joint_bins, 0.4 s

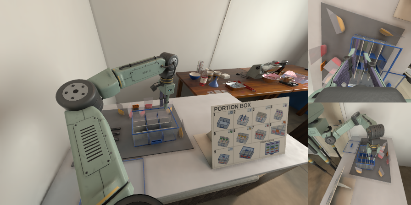R joints -21 114 82 93 -114 -96 12, 668 -250 169, -1 1 -100, -100 -6 1, 20. Torso joints 618. Base. Camera 238 -30 542, 75 -27 -60, -34 -94 0

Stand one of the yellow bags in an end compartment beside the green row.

185 122 156 44 138 122 122 43 128 128 128 128
